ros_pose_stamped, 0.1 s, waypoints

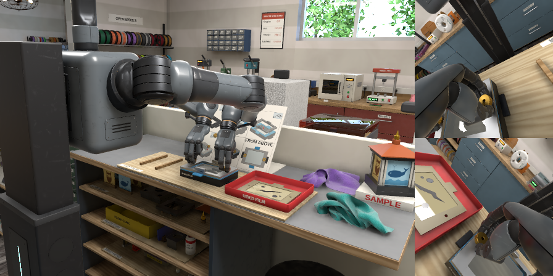R 510 -139 68, -1 1 -100, -93 -36 1, 18, tips 17 30 123, 25 66 125, 6 63 124, -13 40 59. L 501 19 67, 1 0 -100, 95 30 0, 18, tips 18 -30 123, 25 -65 124, 6 -65 124, -13 -41 58. Base. Camera -473 -838 473, 75 61 -24, 63 -77 2
right_pose: {position: {x: 0.5101, y: -0.1388, z: 0.0681}, orientation: {x: 0.825, y: -0.564, z: -0.006, w: 0.001}}
right_gripper: {position: 0.0179}
right_thumb: {thumb_x: 0.0165, thumb_y: 0.0299, thumb_z: 0.1230}
right_index: {index_x: 0.0252, index_y: 0.0657, index_z: 0.1246}
right_middle: {middle_x: 0.0056, middle_y: 0.0629, middle_z: 0.1237}
right_ring: {ring_x: -0.0133, ring_y: 0.0402, ring_z: 0.0589}
left_pose: {position: {x: 0.5006, y: 0.0186, z: 0.0667}, orientation: {x: 0.591, y: 0.806, z: 0.000, w: 0.003}}
left_gripper: {position: 0.0183}
left_thumb: {thumb_x: 0.0177, thumb_y: -0.0299, thumb_z: 0.1228}
left_index: {index_x: 0.0251, index_y: -0.0646, index_z: 0.1240}
left_middle: {middle_x: 0.0056, middle_y: -0.0646, middle_z: 0.1239}
left_ring: {ring_x: -0.0133, ring_y: -0.0409, ring_z: 0.0584}
base: {forward: 0.0000, left: 0.0000, turn_left: 0.000}

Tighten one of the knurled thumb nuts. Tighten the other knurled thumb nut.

right_pose: {position: {x: 0.5110, y: -0.1405, z: 0.0680}, orientation: {x: 0.592, y: -0.806, z: -0.007, w: 0.000}}
right_gripper: {position: 0.0040}
right_thumb: {thumb_x: 0.0189, thumb_y: 0.0398, thumb_z: 0.1208}
right_index: {index_x: 0.0243, index_y: 0.0580, index_z: 0.1225}
right_middle: {middle_x: 0.0056, middle_y: 0.0594, middle_z: 0.1226}
right_ring: {ring_x: -0.0132, ring_y: 0.0401, ring_z: 0.0593}
left_pose: {position: {x: 0.5006, y: 0.0165, z: 0.0676}, orientation: {x: 0.828, y: 0.560, z: 0.004, w: 0.001}}
left_gripper: {position: 0.0036}
left_thumb: {thumb_x: 0.0181, thumb_y: -0.0391, thumb_z: 0.1201}
left_index: {index_x: 0.0243, index_y: -0.0595, index_z: 0.1226}
left_middle: {middle_x: 0.0056, middle_y: -0.0604, middle_z: 0.1224}
left_ring: {ring_x: -0.0133, ring_y: -0.0417, ring_z: 0.0573}
base: {forward: 0.0001, left: 0.0000, turn_left: -0.001}
